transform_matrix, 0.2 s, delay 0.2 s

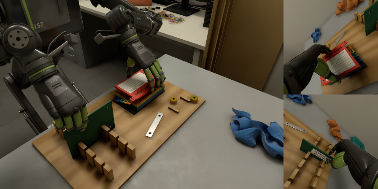R 507 -201 917, 0 0 -100, 100 0 0, 7, tips 15 31 124, 15 63 126, 7 43 74, -10 40 66, -22 39 60. L 468 86 868, 1 2 -100, -100 3 -1, 96, tips 17 15 122, 22 -101 123, 3 -101 123, -13 -114 118, -28 -111 98. Base. Camera 870 -370 1314, -51 58 -64, 75 66 -1
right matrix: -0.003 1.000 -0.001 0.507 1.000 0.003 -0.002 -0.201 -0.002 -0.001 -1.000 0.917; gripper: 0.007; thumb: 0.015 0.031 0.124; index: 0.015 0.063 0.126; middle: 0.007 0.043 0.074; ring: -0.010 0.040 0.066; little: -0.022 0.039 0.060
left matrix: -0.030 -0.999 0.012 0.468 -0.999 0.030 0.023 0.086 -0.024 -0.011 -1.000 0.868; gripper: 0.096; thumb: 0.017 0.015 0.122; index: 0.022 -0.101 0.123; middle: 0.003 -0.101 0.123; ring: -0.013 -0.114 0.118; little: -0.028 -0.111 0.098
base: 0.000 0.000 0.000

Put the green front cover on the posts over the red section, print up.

right matrix: -0.003 1.000 -0.001 0.507 1.000 0.003 -0.002 -0.201 -0.002 -0.001 -1.000 0.916; middle: 0.006 0.043 0.074; ring: -0.010 0.040 0.065; little: -0.021 0.039 0.059
left matrix: -0.030 -0.999 0.012 0.468 -0.999 0.030 0.023 0.086 -0.023 -0.012 -1.000 0.863; gripper: 0.086; thumb: 0.017 0.003 0.125; index: 0.022 -0.095 0.124; middle: 0.003 -0.096 0.124
